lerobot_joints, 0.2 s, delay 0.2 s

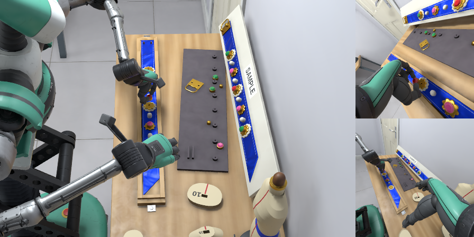R joints 74 97 -53 123 128 -61 -6, 391 -242 277, -21 37 -91, 80 60 6, 96, tips 15 -12 123, 21 106 124, 4 106 125, -13 107 122, -28 104 102. L joints 86 50 -100 129 48 -110 141, 400 199 56, 0 0 -100, -47 -88 0, 7, tips 18 -31 107, 19 -61 108, 7 -45 63, -10 -43 56, -22 -42 51. Torso joints 206. Base. Camera 394 -1116 1305, 6 70 -71, 100 -6 2
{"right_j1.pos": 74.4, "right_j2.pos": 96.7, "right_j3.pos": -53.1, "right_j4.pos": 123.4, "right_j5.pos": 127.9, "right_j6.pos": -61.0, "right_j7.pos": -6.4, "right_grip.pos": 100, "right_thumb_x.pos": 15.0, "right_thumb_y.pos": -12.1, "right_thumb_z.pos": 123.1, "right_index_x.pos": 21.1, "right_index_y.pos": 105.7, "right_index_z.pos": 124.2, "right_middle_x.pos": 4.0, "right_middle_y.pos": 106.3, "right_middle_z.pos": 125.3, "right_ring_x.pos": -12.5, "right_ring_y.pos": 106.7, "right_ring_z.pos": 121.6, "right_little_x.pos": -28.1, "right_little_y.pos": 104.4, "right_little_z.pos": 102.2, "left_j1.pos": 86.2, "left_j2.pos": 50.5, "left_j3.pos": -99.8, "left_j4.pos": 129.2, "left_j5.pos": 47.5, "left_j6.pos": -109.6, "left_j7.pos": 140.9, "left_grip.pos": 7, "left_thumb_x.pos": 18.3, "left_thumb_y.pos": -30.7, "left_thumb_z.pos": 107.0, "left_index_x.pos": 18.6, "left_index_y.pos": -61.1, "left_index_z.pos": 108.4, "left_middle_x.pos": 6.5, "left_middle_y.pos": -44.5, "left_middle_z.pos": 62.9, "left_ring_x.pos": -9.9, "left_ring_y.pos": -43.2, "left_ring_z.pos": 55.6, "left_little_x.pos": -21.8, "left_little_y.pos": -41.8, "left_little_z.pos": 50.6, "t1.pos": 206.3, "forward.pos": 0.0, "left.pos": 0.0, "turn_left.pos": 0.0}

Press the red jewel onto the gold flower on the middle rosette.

{"right_j1.pos": 74.3, "right_j2.pos": 96.7, "right_j3.pos": -53.1, "right_j4.pos": 123.4, "right_j5.pos": 127.9, "right_j6.pos": -61.0, "right_j7.pos": -6.4, "right_grip.pos": 100, "right_thumb_x.pos": 14.9, "right_thumb_y.pos": -12.0, "right_thumb_z.pos": 123.1, "right_index_x.pos": 21.1, "right_index_y.pos": 105.6, "right_index_z.pos": 124.3, "right_middle_x.pos": 3.9, "right_middle_y.pos": 106.3, "right_middle_z.pos": 125.3, "right_ring_x.pos": -12.6, "right_ring_y.pos": 106.7, "right_ring_z.pos": 121.6, "right_little_x.pos": -28.1, "right_little_y.pos": 104.3, "right_little_z.pos": 102.2, "left_j1.pos": 85.0, "left_j2.pos": 50.0, "left_j3.pos": -100.5, "left_j4.pos": 128.2, "left_j5.pos": 46.0, "left_j6.pos": -108.6, "left_j7.pos": 141.2, "left_grip.pos": 0, "left_thumb_x.pos": 18.4, "left_thumb_y.pos": -38.2, "left_thumb_z.pos": 103.3, "left_index_x.pos": 19.4, "left_index_y.pos": -53.1, "left_index_z.pos": 103.9, "left_middle_x.pos": 6.6, "left_middle_y.pos": -44.6, "left_middle_z.pos": 62.8, "left_ring_x.pos": -10.0, "left_ring_y.pos": -42.6, "left_ring_z.pos": 55.8, "left_little_x.pos": -21.4, "left_little_y.pos": -41.8, "left_little_z.pos": 50.6, "t1.pos": 206.3, "forward.pos": 0.2, "left.pos": 0.0, "turn_left.pos": 0.0}
